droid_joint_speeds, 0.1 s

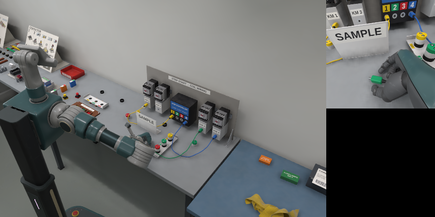R joints 4 77 -51 117 -20 -33 149, 447 -265 18, 39 54 -75, 82 -58 2, 18, tips 15 23 124, 15 70 125, 6 44 74, -10 40 66, -22 39 59. Torso joints 725. Base. Camera -674 -985 1255, 71 36 -61, 44 -90 -2

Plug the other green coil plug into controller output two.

[0.00, -0.06, 0.00, -0.05, -0.02, 0.02, -0.01, 0.81, 0.000, 0.000, 0.000, 0.000, 0.000, 0.000, 0.000, 0.000, 0.000, 0.000, 0.000, 0.000, 0.000, 0.000, 0.000, 0.000, 0.000, 0.000, 0.00]
